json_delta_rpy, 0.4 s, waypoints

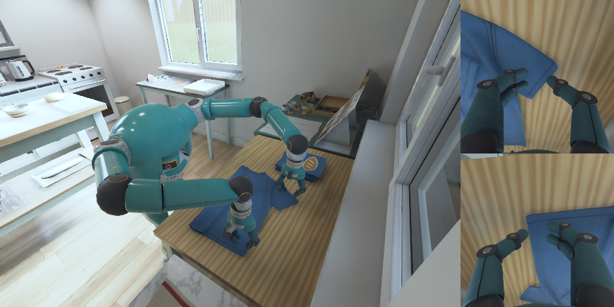R 591 -158 50, 1 -1 -100, -100 2 -1, 30, tips 0 -24 145, 12 23 146, -12 23 147. L 642 141 51, -1 1 -100, 100 -2 -1, 29, tips 0 24 146, 12 -23 147, -12 -22 146. Base. Camera 815 -514 687, -48 68 -56, 83 55 -5

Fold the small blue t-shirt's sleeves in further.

{"right": {"position": {"x": -6.3, "y": 0.1, "z": -32.4}, "rotation": {"roll": 0.5, "pitch": 0.1, "yaw": 0.0}, "grip": 0.24, "thumb": {"thumb_x": 0.0, "thumb_y": -0.3, "thumb_z": 0.1}, "index": {"index_x": 0.0, "index_y": 0.1, "index_z": -0.1}, "middle": {"middle_x": 0.0, "middle_y": 0.4, "middle_z": 0.1}}, "left": {"position": {"x": -0.3, "y": 1.0, "z": -31.3}, "rotation": {"roll": -0.3, "pitch": -0.7, "yaw": 0.0}, "grip": 0.24, "thumb": {"thumb_x": 0.0, "thumb_y": 0.3, "thumb_z": 0.1}, "index": {"index_x": 0.0, "index_y": -0.1, "index_z": 0.0}, "middle": {"middle_x": 0.0, "middle_y": -0.4, "middle_z": 0.1}}, "base": {"forward": 0.0, "left": 0.1, "turn_left": 0.0}}
